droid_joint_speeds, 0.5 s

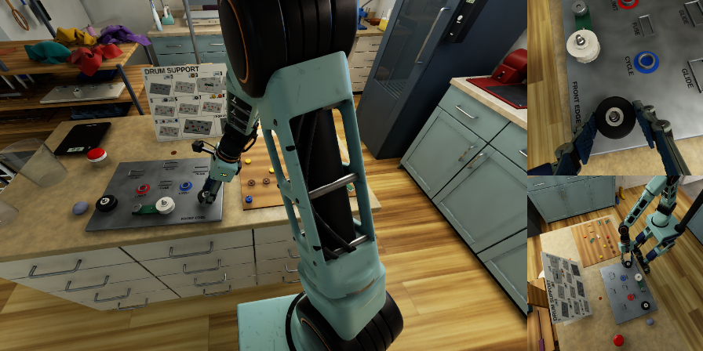R joints -26 26 -13 118 53 42 63, 440 243 54, 1 47 -88, 100 -2 0, 56. Torso joints 337. Base. Camera -2 123 612, 66 -10 -74, -15 -99 0

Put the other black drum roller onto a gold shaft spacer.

[0.00, 0.00, 0.00, 0.00, 0.00, 0.00, 0.00, 0.51, 0.000, 0.000, 0.000, 0.000]
